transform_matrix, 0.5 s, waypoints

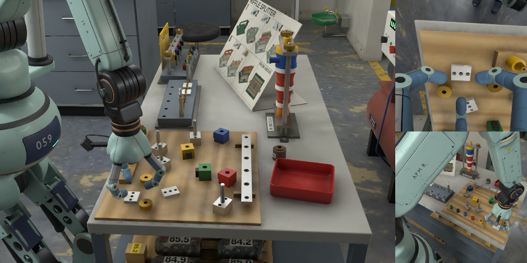R 405 -130 39, -1 1 -100, 19 98 0, 47, tips 0 -32 133, 27 16 133, -27 16 133. Base. Camera 861 -841 634, -34 81 -48, 93 37 -3
matrix: -0.982 0.187 -0.008 0.405 0.187 0.982 0.006 -0.130 0.009 0.004 -1.000 0.039; gripper: 0.047; thumb: 0.000 -0.032 0.133; index: 0.027 0.016 0.133; middle: -0.027 0.016 0.133
base: 0.000 0.000 0.000

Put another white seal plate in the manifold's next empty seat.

matrix: -0.984 0.180 -0.006 0.404 0.180 0.984 0.002 -0.131 0.006 0.001 -1.000 0.008; thumb: 0.000 -0.031 0.133; index: 0.028 0.016 0.133
